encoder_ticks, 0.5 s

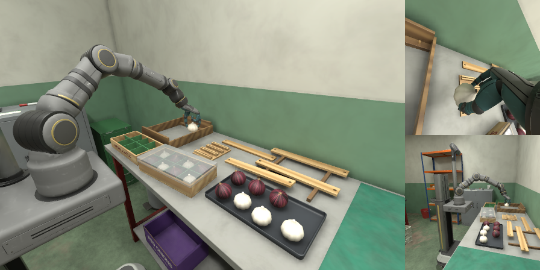R joints -32 47 -22 74 -17 44 70, 612 104 885, -5 4 -100, 77 -64 -7, 29, tips 13 11 105, 12 67 105, 5 38 53. Torso joints 523. Base. Camera 43 -596 1204, 62 69 -38, 73 -68 -4
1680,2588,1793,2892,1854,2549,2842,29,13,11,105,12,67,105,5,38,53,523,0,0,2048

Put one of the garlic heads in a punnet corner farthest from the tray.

1504,2618,1782,2838,1841,2674,3008,14,14,25,103,14,53,103,5,38,52,523,0,0,2048
